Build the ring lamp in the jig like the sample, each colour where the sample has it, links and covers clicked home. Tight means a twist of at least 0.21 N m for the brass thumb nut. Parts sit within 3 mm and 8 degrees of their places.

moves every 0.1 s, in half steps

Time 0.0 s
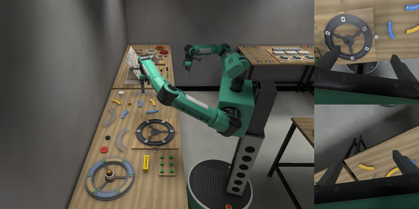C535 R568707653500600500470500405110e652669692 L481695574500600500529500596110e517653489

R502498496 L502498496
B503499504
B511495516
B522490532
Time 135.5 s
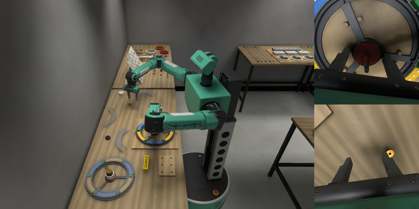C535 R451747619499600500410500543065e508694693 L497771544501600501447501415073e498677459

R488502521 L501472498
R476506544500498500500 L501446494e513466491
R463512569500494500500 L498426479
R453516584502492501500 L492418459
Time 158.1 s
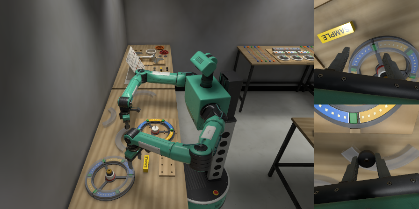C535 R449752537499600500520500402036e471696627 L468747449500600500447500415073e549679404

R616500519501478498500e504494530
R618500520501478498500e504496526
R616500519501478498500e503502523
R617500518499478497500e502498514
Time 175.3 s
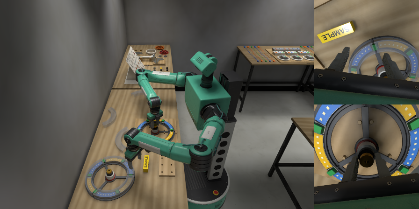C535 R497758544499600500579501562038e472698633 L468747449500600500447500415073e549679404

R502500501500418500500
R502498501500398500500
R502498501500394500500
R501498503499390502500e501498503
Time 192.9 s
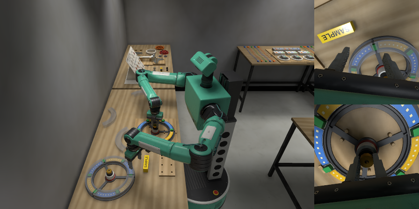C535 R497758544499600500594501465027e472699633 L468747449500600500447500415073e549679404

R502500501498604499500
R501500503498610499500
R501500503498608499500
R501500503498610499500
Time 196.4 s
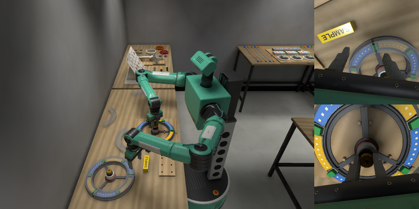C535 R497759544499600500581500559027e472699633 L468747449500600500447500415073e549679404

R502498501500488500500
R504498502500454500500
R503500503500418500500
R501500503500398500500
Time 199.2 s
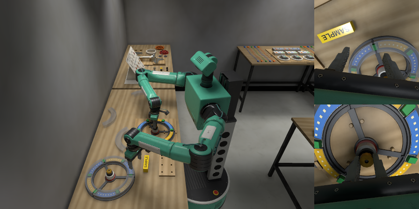C535 R497759544499600499479499402027e472698633 L468747449500600500447500415073e549679404

R504500502500580500500
R504500502500602500500
R504500502500610500500
R504500502500612500500
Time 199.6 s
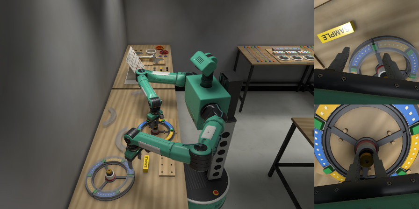C535 R497759544499600500420499440027e472699633 L468747449500600500447500415073e549679404

R504500502498610499500e501500498
R504500502498610499500
R504500502498610499500
R504500502498612499500
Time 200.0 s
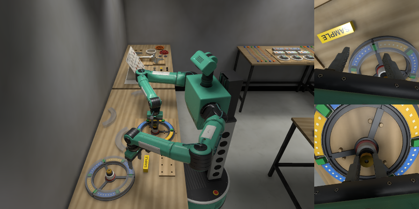C535 R497759544499600500401499515027e472699633 L468747449500600500447500415073e549678403

R504500502497610501500
R504500502497610501500e500500500 Le497500503
R504500502497610501500
R504500502498610499500
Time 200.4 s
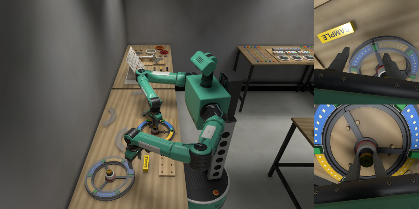C535 R497759544499600500440499580027e472699633 L468747449500600500447500415073e549678404

R504498502498606499500
R504498502498580499500
R504500502498550499500
R504498502497530501500
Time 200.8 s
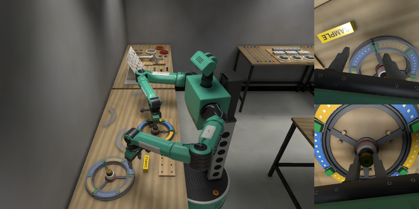C535 R497759544499600500486500599027e472700633 L468747449500600500447500415073e549678404

R504498502497520501500
hold
hold
hold
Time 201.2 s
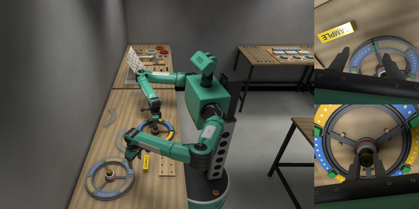C535 R497759544499600500493500600027e472700633 L468747449500600500447500415073e549678404

R502498501500514500500
R502498501500528500500
R502498501500528500500
R502498501498520499500e500498504
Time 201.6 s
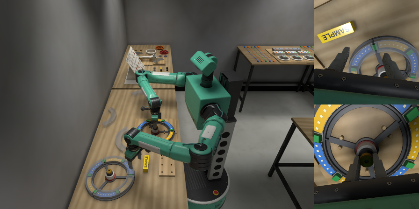C535 R497759544499600500507500600027e472700633 L468747449500600500447500415073e549678404

R504498502498514499500
R504498502500510500500
hold
hold
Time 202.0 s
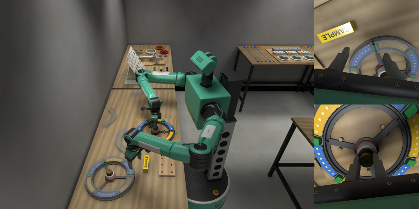C535 R497759544499600500512500599027e472699633 L468747449500600500447500415073e549678404

R501498503500502500540
R501498503500502500540
R501498503500502500540
R502500501500502500540
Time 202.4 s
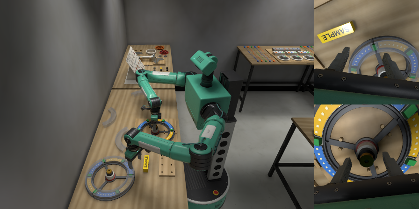C535 R497759544499600500513500599078e472699633 L468747449500600500447500415073e549678404

R502500501500500500530
hold
R502494505
R501474512
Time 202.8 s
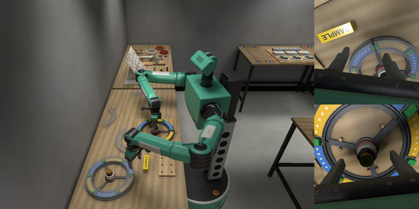C535 R497758544499600500513500599098e472699633 L468747449500600500447500415073e549678404

R497454525
R492456558
R486472590
R482486608
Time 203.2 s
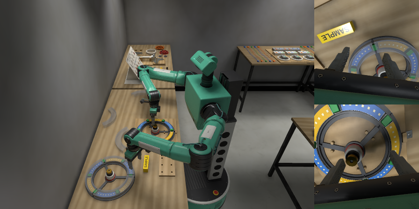C535 R495751557499600500513500599098e475696645 L468747449500600500447500415073e548678404

R482492613
R483496611500500500500
R484496609e566498617
R482498608
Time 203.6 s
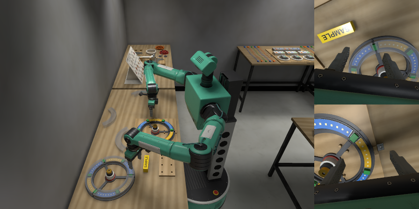C535 R491750580499600500513501599098e487696670 L468747449500600500447500415073e549678404

R482496608
R482496608
R483496611
R484498609
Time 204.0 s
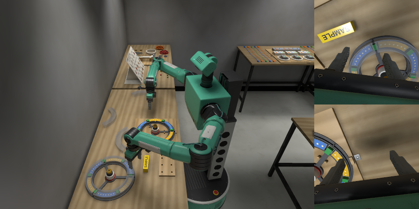C535 R488749603499600500513501599098e506698692 L468747449500600500447500415073e549679404

R482498608e597504572
R482498608500498500500e600502565
R482496608
R482496608
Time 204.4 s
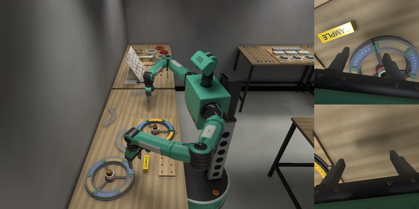C535 R484749626499600499512501599098e528699706 L468747449500600500447500415073e548678404

R482496608
R483496606
R482496608503500499500
R482496608
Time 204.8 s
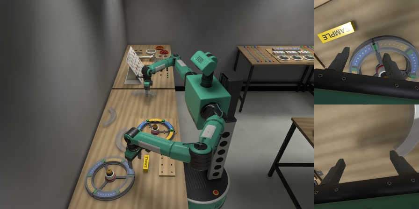C535 R480749648500600500512500599098e546700712 L468747449500600500447500415073e548678404

R482496608
R482496608
R482496608
R484496605
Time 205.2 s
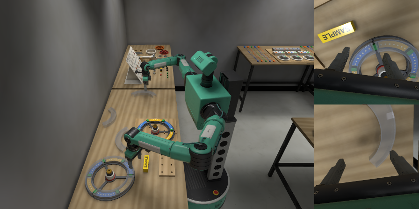C535 R477748671500600500512500599098e558700715 L468747449500600500447500415073e548678404

R485496596e526506505
R487498578502498501500e516506503
R491498553e507504503
R497496527e502500501
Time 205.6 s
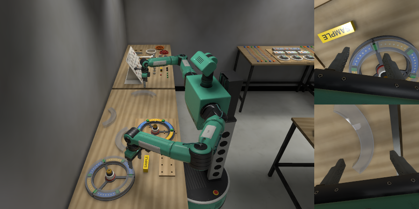C535 R474748686500600500511500599098e563701715 L468747449500600500447500415073e548679404

Re498500499
hold
hold
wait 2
R502498496
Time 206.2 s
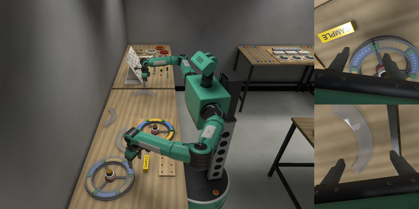C535 R474748686500600500511500599098e563701715 L468747449500600500447500415073e548679404

hold
hold
hold
R498522499499500502464
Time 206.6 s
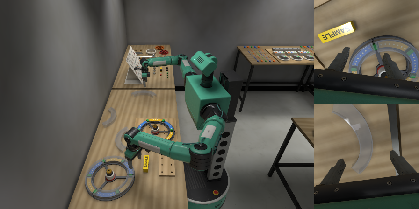C535 R474748685500600500511500599098e563701715 L468747449500600500447500415073e548679404

R492548499
R487574501
R484584502500502500500
R489576500
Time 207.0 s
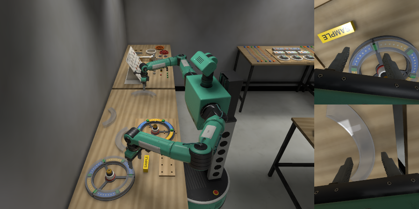C535 R472762686500600500512500599062e560701715 L468747449500600500447500415073e548679404

R496556500
R503538499
R503524499
R503512499
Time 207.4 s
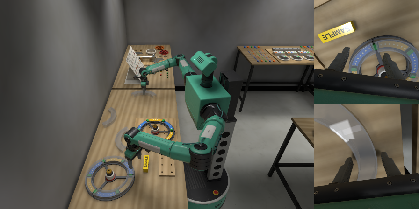C535 R471771686500600500512500599062e559701715 L468747449500600500447500415073e548679404

hold
hold
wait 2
R501498498500500500460
R501498498500500500460
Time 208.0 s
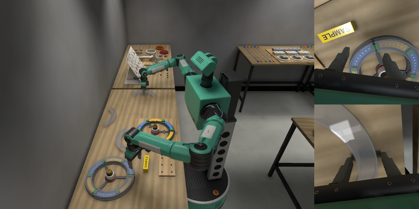C535 R471772686500600500512500599054e558701715 L468747449500600500447500415073e548679404

R503498499500500500460
R503496499500500500490
R503492499500500500490
R501470498500500500490
